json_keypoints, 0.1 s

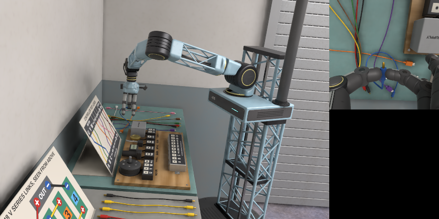R 530 -451 951, 0 1 -100, 39 92 1, 5, tips 0 -17 158, 30 94 177, 0 12 161, -30 94 176. Base. Camera 1130 1375 1612, -40 -86 -32, -92 39 8
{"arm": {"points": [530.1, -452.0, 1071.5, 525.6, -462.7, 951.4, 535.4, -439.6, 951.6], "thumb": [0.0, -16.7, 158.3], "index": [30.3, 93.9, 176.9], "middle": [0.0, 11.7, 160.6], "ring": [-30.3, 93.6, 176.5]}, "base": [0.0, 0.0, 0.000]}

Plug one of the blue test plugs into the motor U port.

{"arm": {"points": [528.3, -451.9, 1072.4, 525.0, -460.3, 952.3, 532.9, -441.9, 952.5], "thumb": [0.0, -11.7, 155.4], "index": [30.3, 94.5, 176.9], "middle": [0.0, 4.6, 156.5], "ring": [-30.3, 93.7, 176.4]}, "base": [-22.1, 0.0, 0.000]}
